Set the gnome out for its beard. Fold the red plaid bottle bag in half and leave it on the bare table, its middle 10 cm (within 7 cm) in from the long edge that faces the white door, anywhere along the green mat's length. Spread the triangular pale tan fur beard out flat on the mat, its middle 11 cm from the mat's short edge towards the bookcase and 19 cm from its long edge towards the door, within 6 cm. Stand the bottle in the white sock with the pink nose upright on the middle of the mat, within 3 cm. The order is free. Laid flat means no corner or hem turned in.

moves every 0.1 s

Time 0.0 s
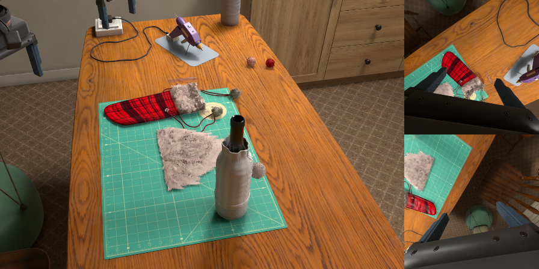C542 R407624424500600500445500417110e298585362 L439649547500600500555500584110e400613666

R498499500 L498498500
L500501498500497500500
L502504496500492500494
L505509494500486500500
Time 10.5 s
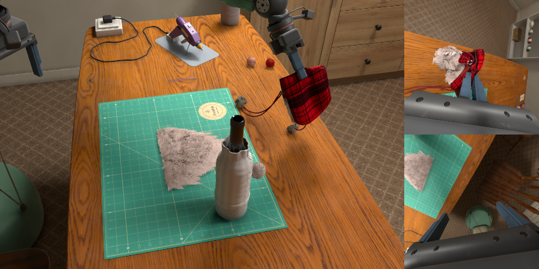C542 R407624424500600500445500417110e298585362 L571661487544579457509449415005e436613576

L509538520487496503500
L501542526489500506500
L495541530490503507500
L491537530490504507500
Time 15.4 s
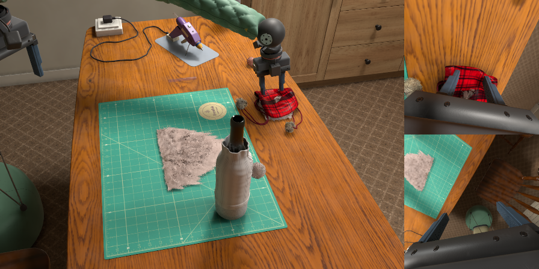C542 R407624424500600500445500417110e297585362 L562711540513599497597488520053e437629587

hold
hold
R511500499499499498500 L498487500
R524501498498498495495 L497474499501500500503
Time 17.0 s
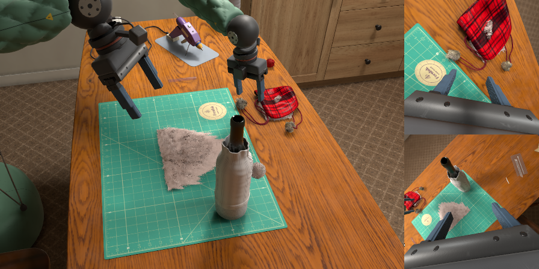C542 R478629419545588487466504406090e332593386 L538693508517598496574484434068e435611594

R557501496495495487500 L478498473503526499500
R556501496495495488497 L478497472503526499500
R557501497495494488500 L478497472503526498500
R555500497496495487500e538526548 L478497473503526498505
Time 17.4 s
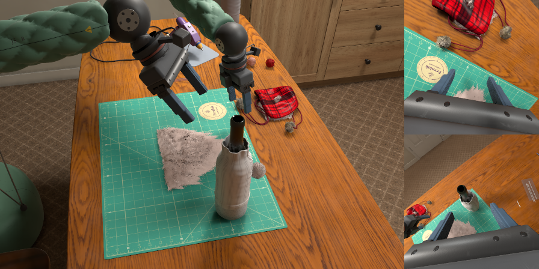C542 R503630417560579485474502404084e345600400 L530693497517598494543487411073e435610592

R551501498496495488500e537525553 L478497473504526499500
R545499498496496489496 L477496471504527499503
R533499498497497492500 L477497470503526498500
R520499499498498494500 L477497472503526498503
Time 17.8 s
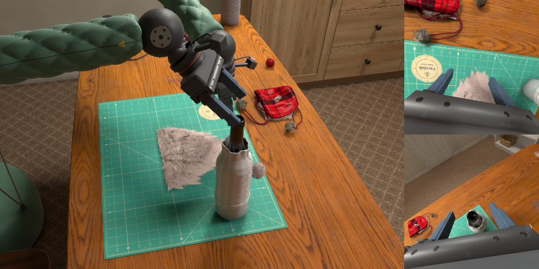C542 R522631416571569486480501402080e356606416 L521693485516598493506492401081e435610588

R508499500 L476497470503526499500e502505477
R500498499499500498500 L475497468503526499503e503505473
L474499466503526498500e503507472
L474503467503526498500
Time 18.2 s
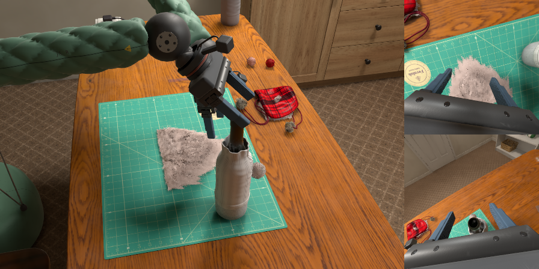C542 R525632416573567485480500402080e357608419 L511692472516598491468496405087e435609582

R497497502 L475513469503523499500
L480523475502518499500
L486532483501512499500
R496498500 L492534492501506500503
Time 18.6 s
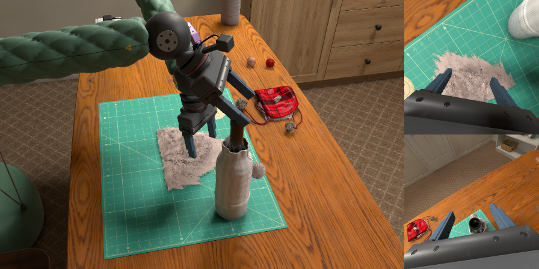C542 R526632417573567485480500402080e358608420 L503702461515598490443500418087e436613575

L496528497500502500500
L498521499
L499510500
hold
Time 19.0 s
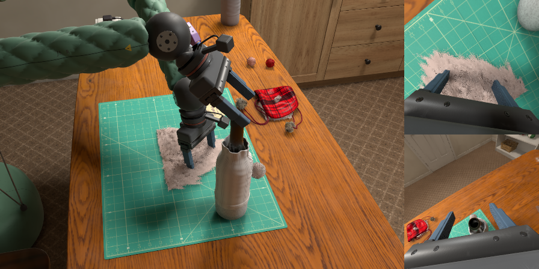C542 R525632416573567485480500402080e358608420 L502712460514598490441500419090e437618573

L498498500500500500497
hold
hold
hold
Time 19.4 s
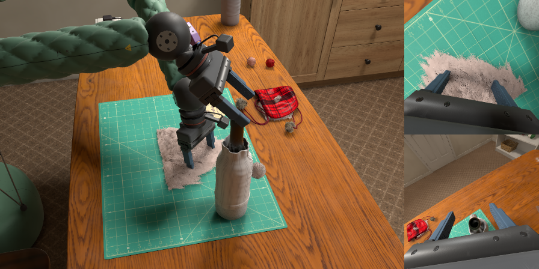C542 R525632416573567485480500402080e358608420 L502712460514599490441500419087e437619573

hold
R496497500
hold
L499498500500500499503
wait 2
R496506501 L499499500501500500497
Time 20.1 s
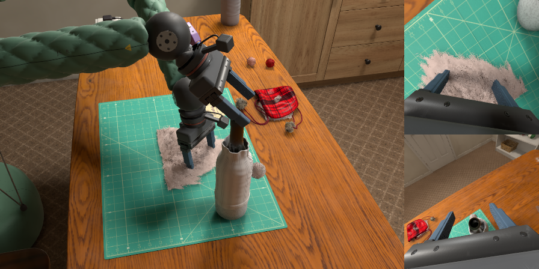C542 R525632416573567485480500402080e358608420 L502712460515598490441500419090e437618573

R496514501500500500492
R496523501 L498498500500500500500
R497526502500500500481
R497528501e508522513 L499498500
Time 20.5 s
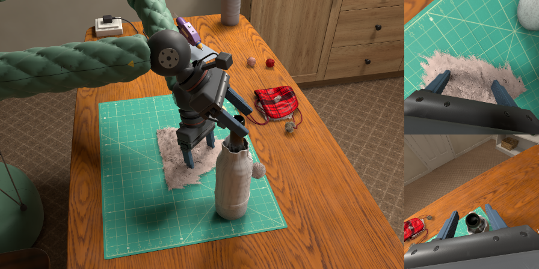C542 R525643417573567485480500402061e357613418 L502712460514598490441500419087e437618573

R497525501500500499495
R496518500500500499500
R496513500 L498499500500500500503
R497505500
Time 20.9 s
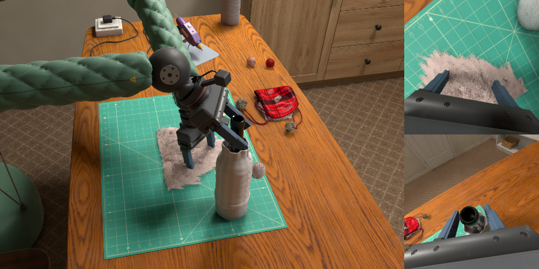C542 R525651417573567485480500402056e357616415 L502712460514598490441500419090e437618573

L499498500
L499498500500500500497
R497497500500500500460
R497497500500500500460
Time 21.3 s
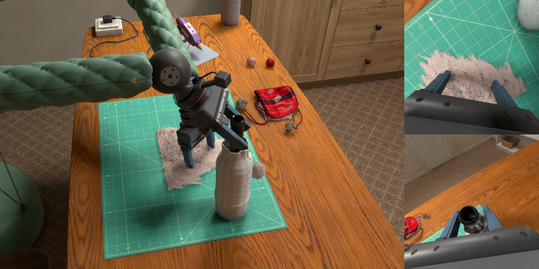C542 R525651417573567485480500402039e357617415 L502712460514599490441500419087e437618573

R497497501500500500460
R497497501500500500471
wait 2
L499498500500500499503
hold
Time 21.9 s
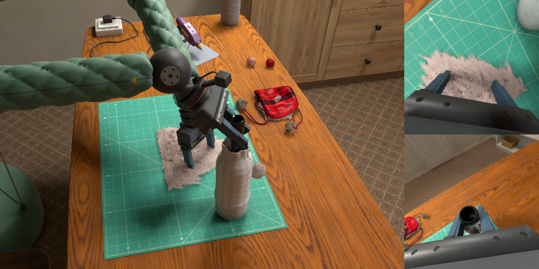C542 R525651417573567485480500402029e357617416 L502712460514598490441500419087e437618573

hold
hold
L498499500500500500497
R496496500
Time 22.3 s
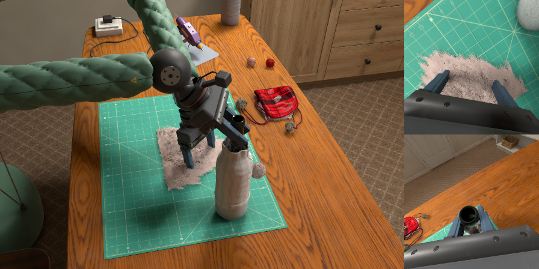C542 R525651417573567485480500402029e357617416 L502712460514598490441500419087e437618574

R495495500
L499498500
hold
hold
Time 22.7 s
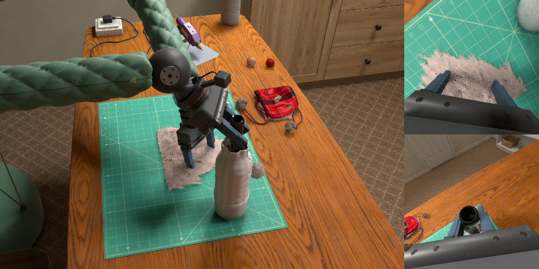C542 R525651417573567485480500402029e357617415 L502712460514598490441500419087e437618574

L498498500501500500503
R496495500
R496490500
R496484500 L499498500500500500497
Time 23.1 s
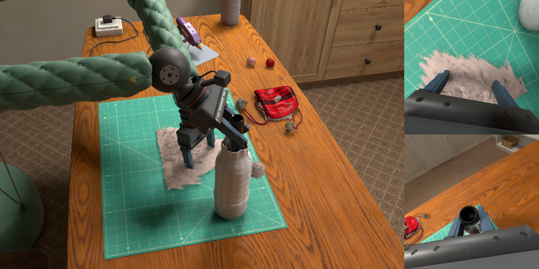C542 R525650417573567485480500402029e357616415 L502712460514599491441501419090e437618573

R496481501
R496482501
R497488501
hold
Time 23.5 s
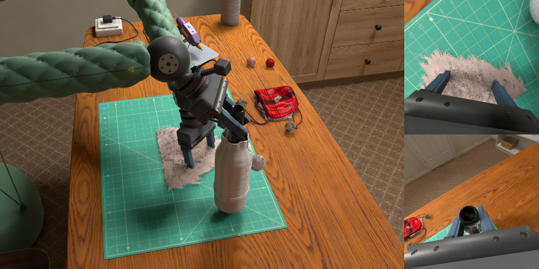C542 R525644417573567485480500402029e357614416 L502712460514599490441500419087e437618573

hold
R496496500
L498498500500500499503
hold
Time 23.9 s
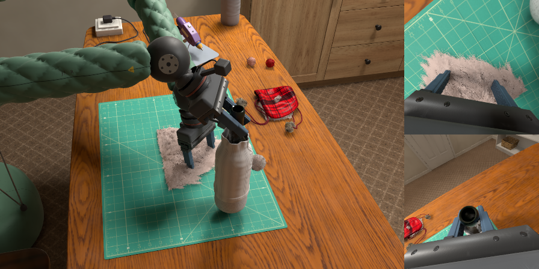C542 R525644417573567485480500402029e357614416 L502712460514599490441501419087e437618573

hold
L499499500500500500497
hold
R496496500
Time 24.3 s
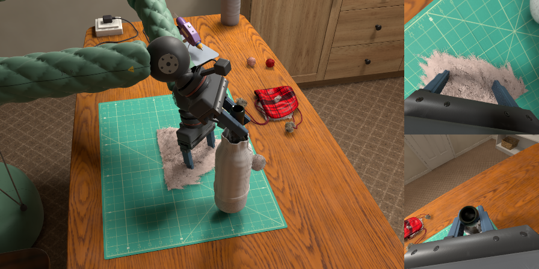C542 R525644417573567485480500402029e357614416 L502712460514598490441501419087e437618573

R488496500
R478496500e492502485
R467496499e484495472
R460496500
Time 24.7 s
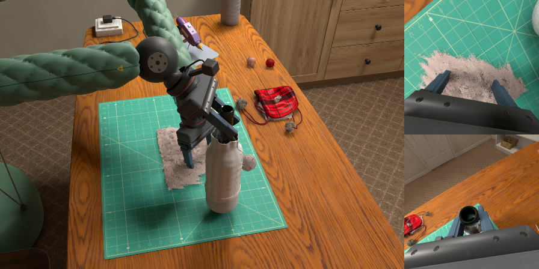C542 R517644417573567485480500402029e350610405 L502712460514599490441501419088e437618573

R456497501 L499498500500500500503
R455498501
R454498501e476498469
R455499501e476497472 L499498500500500499497
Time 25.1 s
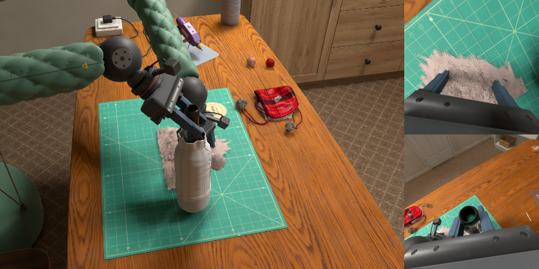C542 R499645418573567485480500402029e337605387 L502712460514599490441500419091e437618573

R455498501e478498475
R455498500e477499476 L499498500500500500500
R455498500e477501477 L498499500
R455498500e476500478
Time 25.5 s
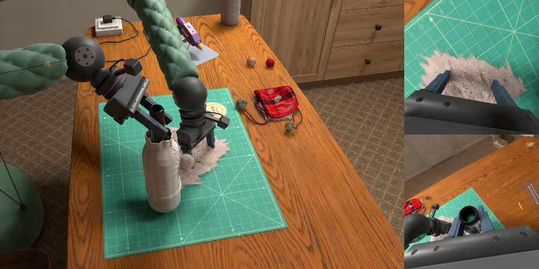C542 R481645418573567485480500402029e324602375 L502712460514599490441500419088e437618573

R454498501e476501479
R455498500e476502480 L499498500500500500503
R457498500e478503482
R460498500e479503484
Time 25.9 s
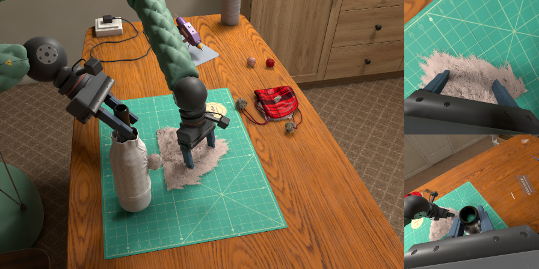C542 R463645418573567485480500402029e311600366 L502712460514599490441500419090e437619573

R468498501e484504488 L499499500500500499497
R477498501e490504492
R487497500e498505497
Re502505500
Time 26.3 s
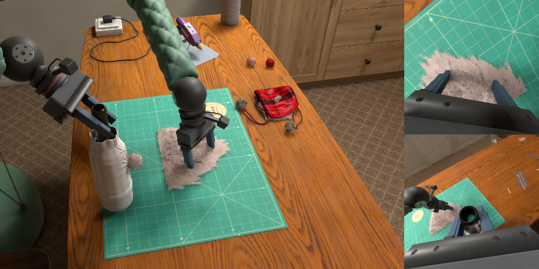C542 R453645419573567485480500402029e305599361 L502712460515598490441500419088e437619574

hold
hold
hold
L498498500500500500503
hold
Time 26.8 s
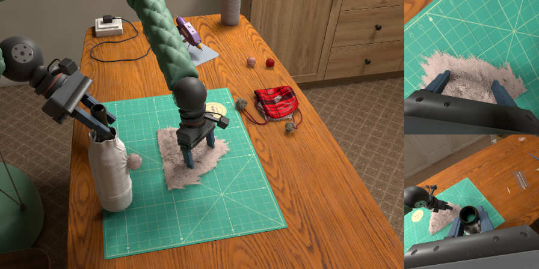C542 R453645419573567485480500402029e305599361 L502712460514598490441500419087e437619574

hold
hold
L499498500501500500497
R498498500
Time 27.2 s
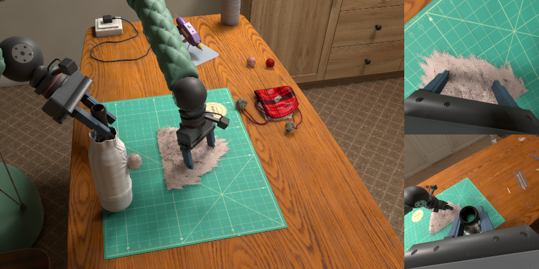C542 R453645419573567485480500402029e305599361 L502712460514599491441501419089e437619573

hold
hold
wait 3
L499499500500500499503
L499500500
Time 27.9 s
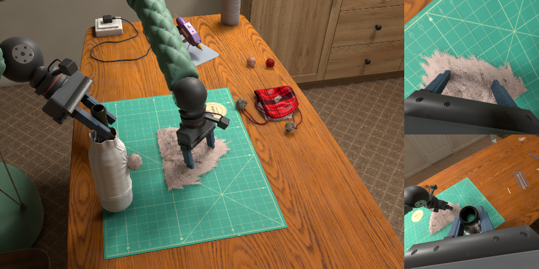C542 R453645419573567485480500402029e305599361 L502712460514599490441501419087e437619573

L499501500500500500500
hold
L499501500500500500497
hold
